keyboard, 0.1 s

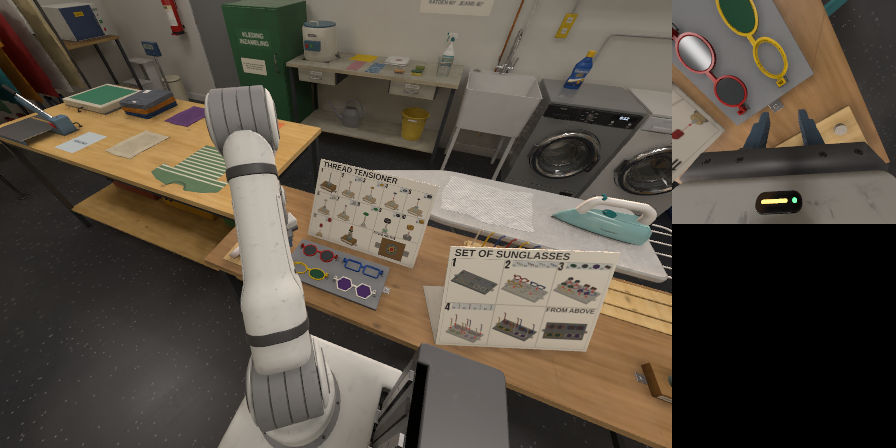R -185 716 580, 0 100 -1, -80 0 -60, 40. Base. Head -69 46. Camera 1634, 0 72 69, 100 0 0

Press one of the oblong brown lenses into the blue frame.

> a20 w11 e2
